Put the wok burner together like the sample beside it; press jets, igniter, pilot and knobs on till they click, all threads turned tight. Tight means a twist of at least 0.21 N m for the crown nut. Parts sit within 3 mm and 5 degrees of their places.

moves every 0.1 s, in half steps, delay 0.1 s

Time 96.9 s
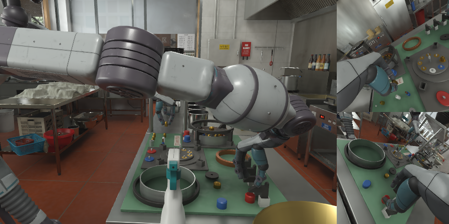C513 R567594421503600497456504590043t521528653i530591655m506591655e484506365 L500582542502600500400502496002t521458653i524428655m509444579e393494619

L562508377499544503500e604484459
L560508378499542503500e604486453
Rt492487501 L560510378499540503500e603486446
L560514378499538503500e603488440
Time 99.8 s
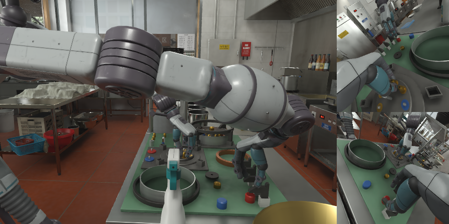C513 R567594421504600497456504590047t520524653i530591655m506591655e484506365 L520604491502600498416503554001t521458653i524429654m509444579e441501593

Rt493492501 L511534500e505508496
L511522500e502500499
Rt494492502 L511514500501500502500
L513510499
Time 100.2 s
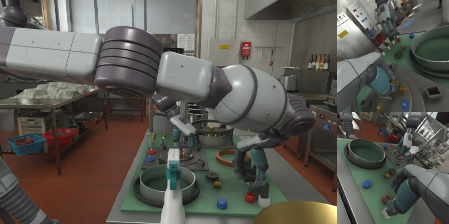C513 R567594421504600497456505590045t521525652i530591655m506591655e484506365 L520604491502600498416502554001t521458652i524429654m509444579e442501592

L513508499
hold
hold
hold
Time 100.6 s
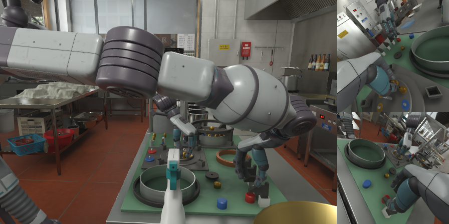C513 R568594420504600497456504590042t521528652i530591655m506591655e484506365 L520603491502600498416502554001t521459652i524429654m509444579e442500593

Rt494488502 L511510500
Rt494487502 L510510502
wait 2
Rt493487502 Lt502481494i503518493
Lt501494498i501506498
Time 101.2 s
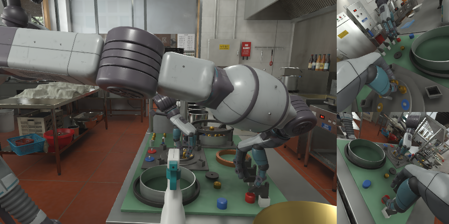C513 R568594421503600497456504590043t522528653i530591655m506591655e484506365 L520603491502600498416502554001t521458652i524429654m509444579e441501593

Rt493486502 L511492500t500501500i500499500
L511470500
L513450499t500501500e492462508
Rt493486501 L508450503501498502500t500503500i499497500m500500502e490458508
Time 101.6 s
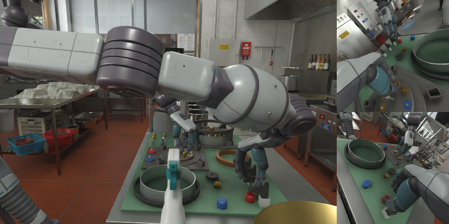C513 R568594421503600497456504590044t522527653i530591655m506591655e484506365 L520598491502600498416503554003t521459652i524428654m509444579e441498594

L503456527501494502500t500506500i499492500m500502505
L496468558501488502500t501509501i499489501m500504507
L489484589499482503500t501506501m500501508
L484500608499478503500i499495500m500500505e412502560
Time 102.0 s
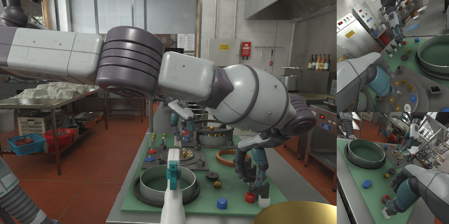C513 R568594421503600497456504590045t522526653i530591655m506591655e484506365 L518587499503600499413503548012t521466653i523419655m509447585e434492599

L481508616501474502500t500501500m500499503e407502558
L480510614501470502500m500500503e409506551
L480510612501468502500e410508544
L481510612501466502500m500500503
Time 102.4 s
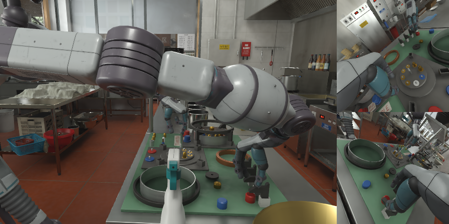C513 R567594421504600497456505590046t522525653i530591655m506591655e484506365 L511587525503600498405503530016t522467653i523416655m509447590e415493611

L482508614501466502500
Rt493489501 L481510616501466502500m500499502
L481510616503466501500e413508525
L482512614503468501500e420502520
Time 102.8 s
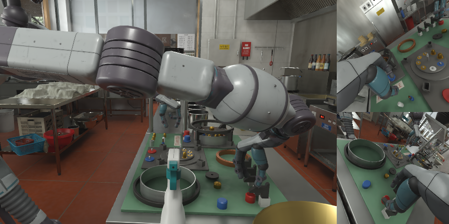C513 R567594421504600497456505590046t522525653i530591655m506591655e484506365 L504587549504600499400504505016t522467653i523416655m509446592e395496619

L483514611501472502500
L482526607501474502500
Rt493490501 L487552588501478502500
L496576562503482501500
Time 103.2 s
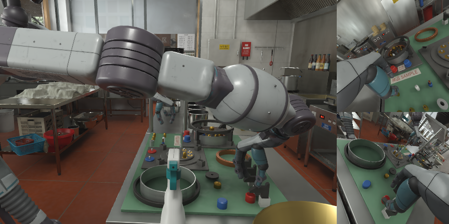C513 R567594421504600497456505590046t522525653i530591655m506591655e485506365 L498590573504600499401504484016t522468653i523416655m509446593e378497622

L504578531
L510562509
L512538497501500502500
hold
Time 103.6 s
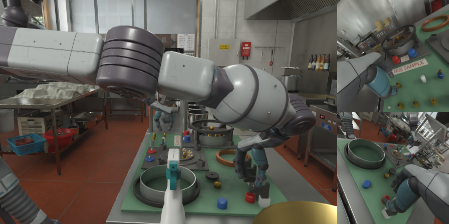C513 R568594421504600497456505590045t522525653i530591655m506591655e484506365 L497602579504600500402504479016t522468653i523416655m509446593e377500623

hold
Rt494490501
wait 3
L512506497
Rt494491501
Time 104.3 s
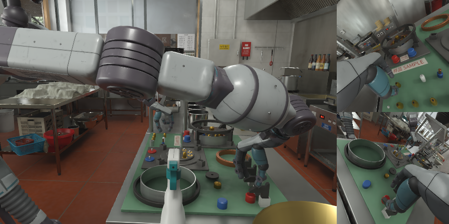C513 R568594421504600497456505590045t522526653i530591655m506591655e484506365 L496603579504600500402504479016t522468653i523416655m509446593e378500622

hold
hold
L514526496t500497500i500502500
L514542496t500496500i501504500
L512544497t500496500e520504496
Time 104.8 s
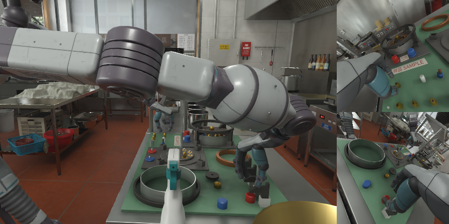C513 R568594421504600497456505590045t522526653i530591655m506591655e485506365 L497604579504600501402504479016t522467653i523416655m509446593e379501622

Rt494491501 L510532498t500496500i501504500e514502496
L510520498t500497500i500504500e508498499
Lt500497500
Lt500497500i500504500
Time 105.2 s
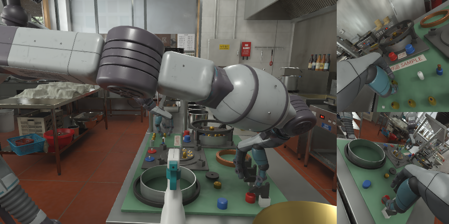C513 R568594421504600497456504590045t522526653i530591655m506591655e484506365 L497610579504600500402504479008t522462653i524421655m509446593e382501622

Lt499497500i500504500
Lt499496500i500504500
Lt500501500i501504500
Lt501500500i500500501
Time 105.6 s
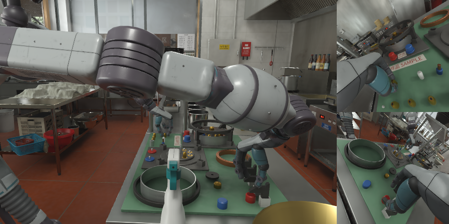C513 R568594421504600497456505590045t522525652i530591655m506591655e484506365 L497609579504600500402504479004t521460653i524425655m509446593e382501622

Rt494492502 Lt501495499i501504499m500500499
Lt501489497i501508497m500500496
Lt501487496i502512495
Lm500500496
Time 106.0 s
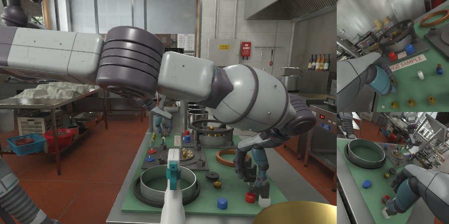C513 R568594421504600497456505590045t522526653i530591655m506591655e484506365 L497610579504600500402504479002t522459653i524427655m509446592e382501622

Lt501488496i502512496m500500496
Lt501488497m500500496
Lm500500496
L513504499m500500496
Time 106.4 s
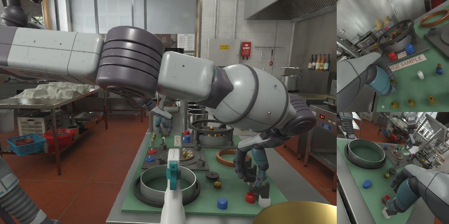C513 R568594421504600497456505590044t522526653i530591655m506591655e484506365 L497610579504600500402504479001t522458653i524427654m509446586e382501622

Rt495491501 L513500499
L513482499m500500496
L512462497
L511442495
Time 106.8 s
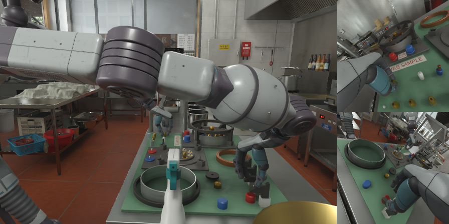C513 R568594421504600497456505590045t522526653i530591655m506591655e484506365 L497607579504600500402504478001t522458653i524427654m509445582e381500622

L514432488m500499498
L525430461
L537434428
L548458402500500504500e575478488
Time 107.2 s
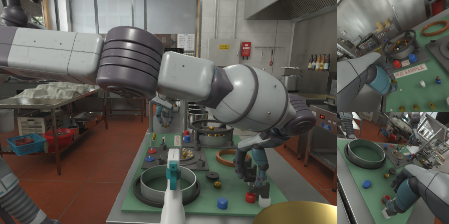C513 R568594421504600497456505590045t522525653i530591655m506591655e485506365 L498592575504600500402504478002t522458653i524427654m509445579e377498623

L556486386
Rt495493502 L558502379500500504500
L557508377500500504500
L555510377e618492455
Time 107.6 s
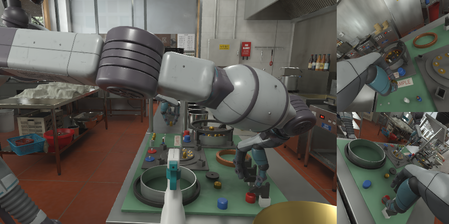C513 R568594421504600497456505590045t522526653i530591655m506591655e485506364 L506585553503600500402503478002t522458653i524427654m509444579e397495618

Rt495492501 L556508379e617494447
L556508379500500504500e617492438
Rt495492501 L553512378e611502434
Rt495492501 L555508377e606502428
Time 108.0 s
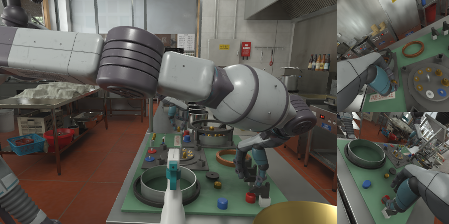C513 R568594421504600497456504590045t522526653i530591655m506591655e485506365 L516586527501600500402501478002t522458653i524427654m509444579e422494607

L555512382e600504424
L548534398499500503500e587514427
L541558420e567530437
L529566455e543534456
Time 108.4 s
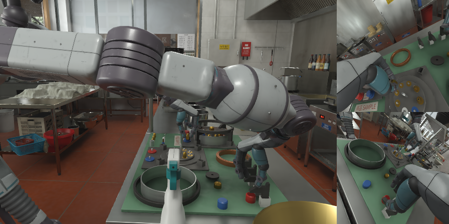C513 R568594421504600497456505590045t521526653i530591655m506591655e485506365 L524588503500600500402500478002t522458653i524427654m509444579e443495591

L517564484e516532482
L509546501e503522497
L510522502
hold
